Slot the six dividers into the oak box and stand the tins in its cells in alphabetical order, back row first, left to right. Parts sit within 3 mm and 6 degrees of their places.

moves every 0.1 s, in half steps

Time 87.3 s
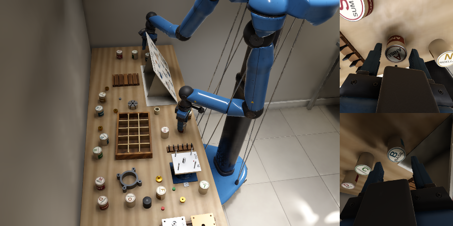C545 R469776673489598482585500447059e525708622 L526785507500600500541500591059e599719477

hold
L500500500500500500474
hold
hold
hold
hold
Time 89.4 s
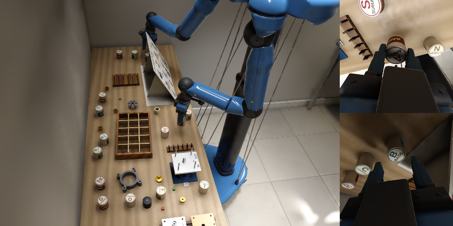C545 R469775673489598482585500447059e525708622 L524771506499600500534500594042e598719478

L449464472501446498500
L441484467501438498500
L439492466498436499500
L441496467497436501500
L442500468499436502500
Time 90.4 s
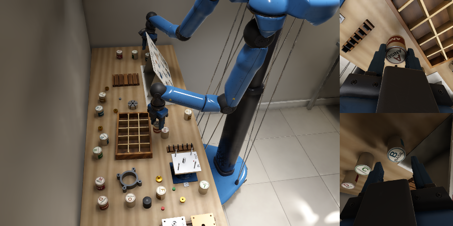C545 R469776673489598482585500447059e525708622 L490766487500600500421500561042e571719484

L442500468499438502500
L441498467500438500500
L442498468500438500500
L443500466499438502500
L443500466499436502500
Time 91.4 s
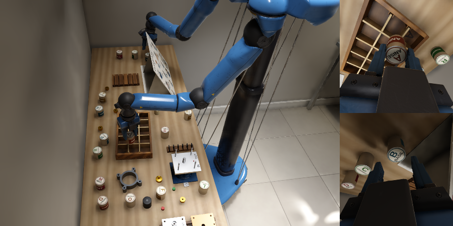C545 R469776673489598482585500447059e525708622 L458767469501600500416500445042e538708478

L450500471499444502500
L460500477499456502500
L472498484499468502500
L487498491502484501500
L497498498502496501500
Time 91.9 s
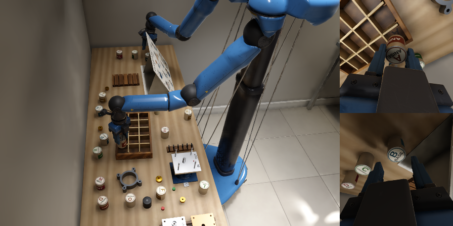C545 R469776673489598482585500447059e525708622 L449767464500600500437500422042e528701475

hold
hold
R501512498500494500500 L500520500500498500500
R502524497500490500500 L499542502
R502532497500492500500 L499554502
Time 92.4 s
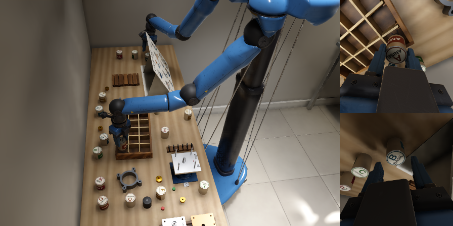C545 R469779672490598482587500451059e524708622 L449773464500600500438500422042e527700475

R501534498500494500500 L500560500
R500530500 L501550498
R500522500 L501534498
L500518500
hold
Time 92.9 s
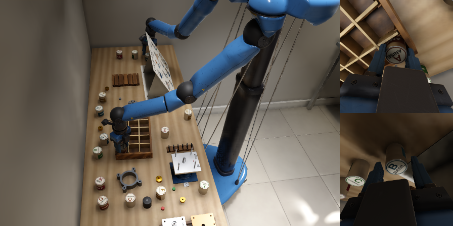C545 R469785672491598481588499453059e523707623 L449784464500600500438500422042e524697475

L502498501
R500500500500500500474
hold
hold
hold
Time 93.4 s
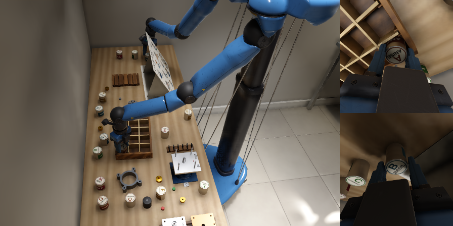C545 R469785672491598481588499453043e523707623 L449784464500600500438500422042e524697475

hold
hold
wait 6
R501474498 L500500500500500500517
R500448500
R497434501502500501500 L501498498
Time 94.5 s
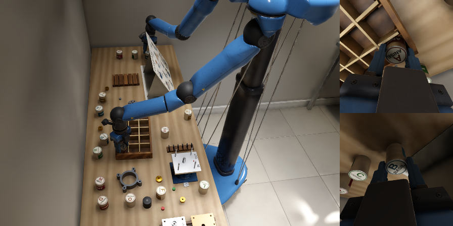C545 R469780672491598482588500453042e524708622 L449784464500600500438500422042e524697475

R491430504504500498500
R471440512512500493500
R451456521521500490500 L500496500
R449474524522500488500 L499480502
R457490520519500489500 L500462496
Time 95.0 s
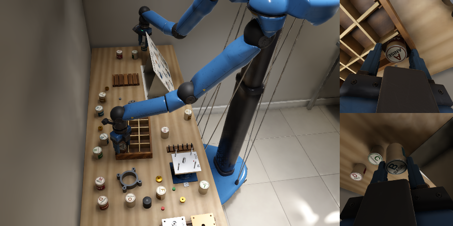C545 R460766676497600495588500453042e518705622 L449782464500600500438500422059e525698475

R476496511 L511454471
L524456444
R503496499502500501500 L531470425
L536486414
L535496411
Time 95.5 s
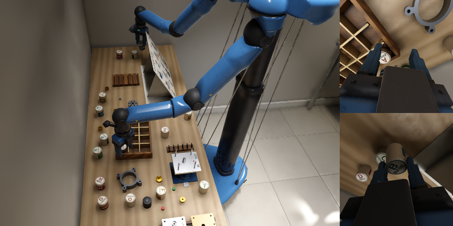C545 R457765678500600500588500453042e515704623 L455772449500600500438500422059e532703469

L533500412
L531500418498500499500
L530500424
L524500440
L518498457
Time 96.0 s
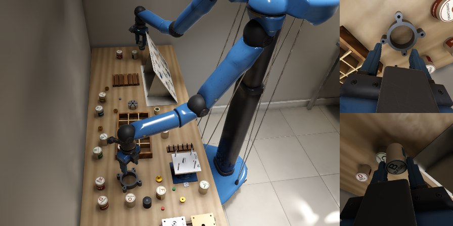C545 R457766678500600500588500453042e515704623 L463773427500600500438500422059e535703461

L510498478
hold
hold
hold
hold
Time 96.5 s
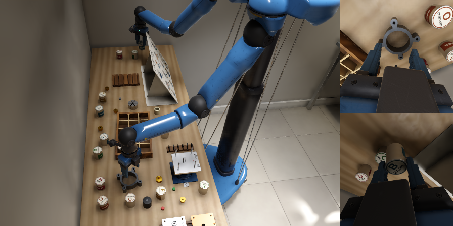C545 R457765678500600500588500453042e515704623 L465772424500600500438500422059e536703460

B500500502
B499499508
B498496520
B498493535
B497491547
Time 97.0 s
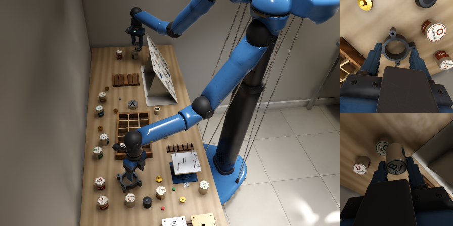C545 R449765671500600500591500459042e510704620 L472772419500600500443500418059e541703458

B496489557
B495487565
B495486570
B495487571
B496487569
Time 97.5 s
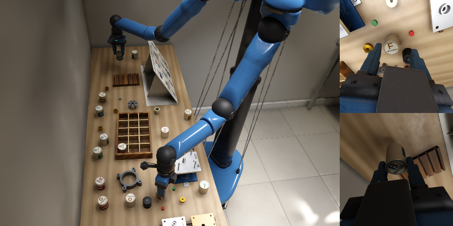C545 R421765640500600500598500482042e493704605 L506772401500600500465500406059e563703457

R500500500 B496488564
B496489556
B496491546
B497493534
B499496519
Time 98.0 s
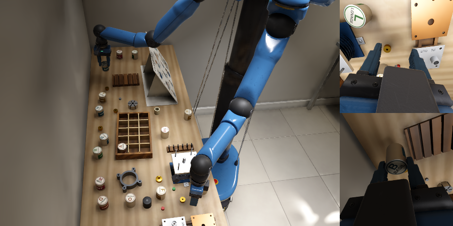C545 R404766611500600500600500502042e482703591 L536772394500600500484500401059e580703460

hold
hold
hold
hold
hold
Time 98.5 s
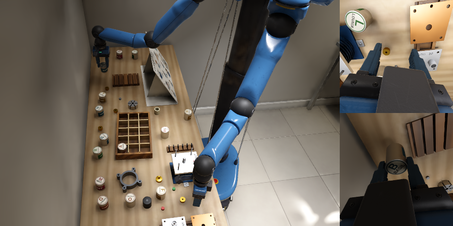C545 R403766609500600500600500503042e481703591 L537772394500600500485500401059e581703460

R504478490500498500500
R506458473498496499500
R508454446498490499500
R511460419498486496500
R514466404498484496500
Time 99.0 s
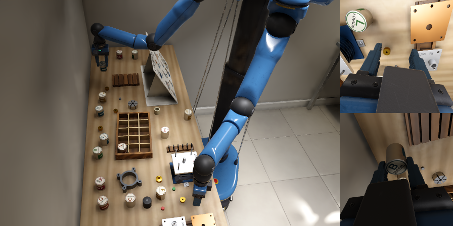C545 R405756598501600499599499510042e483705586 L537772394500600500485500401059e581703460

R516474401498482496500
R516478401496482495500
R514478400495484497500
R514480400495484497500
R517482399495482497500
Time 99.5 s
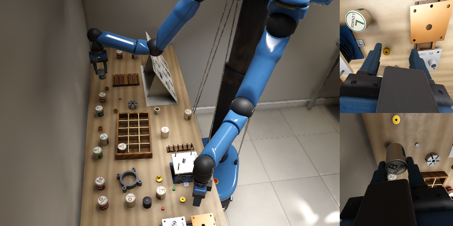C545 R409750570504600496596497527042e485707576 L537772394500600500485500401059e581703460

R524488399495482497500
R532496402495482497500
R535500401495482497500
R535500401495482497500
R534498403495482497500
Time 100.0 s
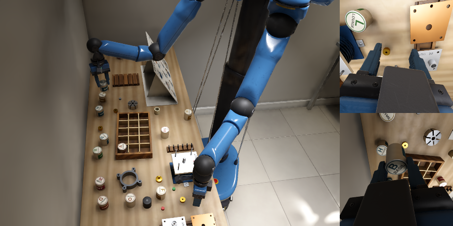C545 R417749541508599494590496543042e488708566 L537772394500600500485500401059e581703460

R535500404494482498500
R536500402494482498500
R536500402495482497500
R536502402494482498500
R540508404494482498500
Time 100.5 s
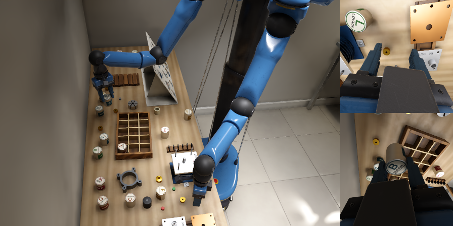C545 R427749514511599491581496559042e490707556 L537772394500600500485500401059e581703460

R548518414494482498500
R557530422494484498500
R561542427496484500500
R558546431496484500500
R551544428494486498500
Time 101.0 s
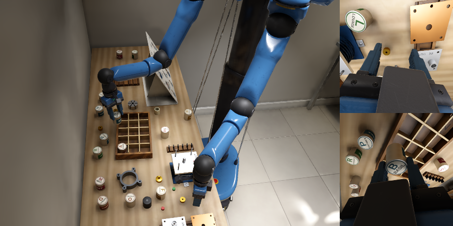C545 R442759492514598489570498571042e496707549 L537772394500600500485500401059e581703460

R539540428494488498500
R526532441496490500500
R515522458497492501500
R506510480
hold
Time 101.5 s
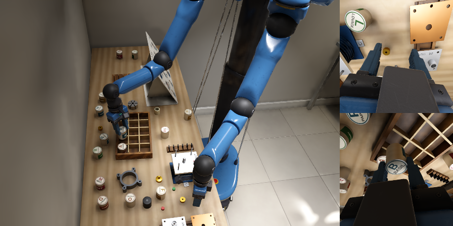C545 R449767477516598487564500577042e496704542 L537773393500600500485500401059e581703460

R501498503498500499500
hold
hold
R500520500
R500544500
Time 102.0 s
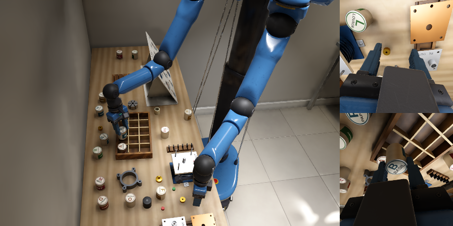C545 R449768478516598487564500577042e496704542 L537772394500600500485500401059e581703460

R500556500
R500560500
R500550500
R500534500
R500516500
